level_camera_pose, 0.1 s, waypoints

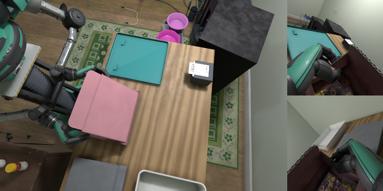R -244 717 64, 94 33 9, 9 1 -100, 0, tips 16 37 124, 22 52 126, 4 51 125, -12 47 121, -28 49 109. L -183 720 327, 81 35 -47, -51 0 -86, 23, tips 16 -29 124, 20 -67 124, 4 -68 125, -12 -64 121, -28 -64 109. Base. Camera 1703, 2 95 33, 100 -2 0
R439679266594533509509501400000t500500500i500500500m500500500r500500500l500500500 L454680332581535453449500414023t500500500i500500500m500500500r500500500l500500500 B500500500

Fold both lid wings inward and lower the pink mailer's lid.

R439680266593534510510501401000t499510497i498492497m500495498 L454680332581535453450500414022i501502501m500502501r500499500l500496500
